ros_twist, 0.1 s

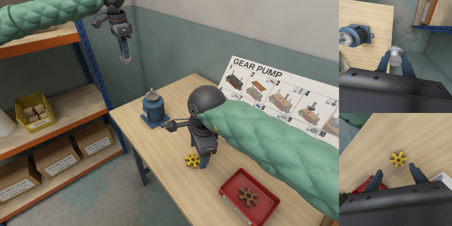R 598 136 67, 0 -1 -100, 32 95 -1, 73. L 559 619 236, 0 0 -100, 0 100 0, 33. Camera 378 -70 520, 36 63 -68, 86 -51 -2

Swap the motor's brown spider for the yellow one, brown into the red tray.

right_twist: {linear: {x: -0.009, y: 0.036, z: -0.006}, angular: {x: 0.04, y: 0.00, z: -0.08}}
right_gripper: {position: 0.073}
left_twist: {linear: {x: 0.000, y: 0.000, z: 0.000}, angular: {x: 0.00, y: 0.00, z: 0.00}}
left_gripper: {position: 0.000}
